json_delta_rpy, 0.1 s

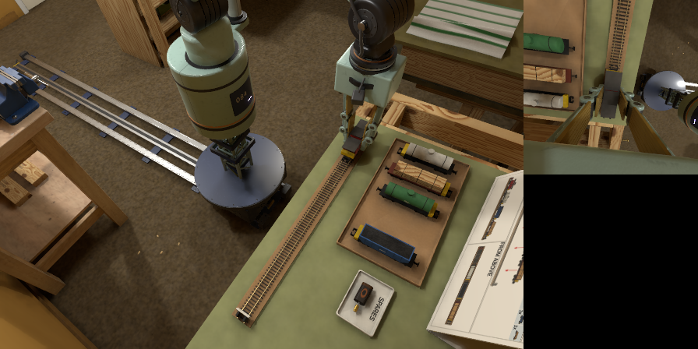R 660 -152 55, 0 0 -100, -100 -1 0, 34. Camera 849 -725 760, -39 41 -82, 82 56 -11

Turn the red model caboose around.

{"arm": {"position": {"x": -0.3, "y": -0.1, "z": -2.0}, "grip": 0.17}}
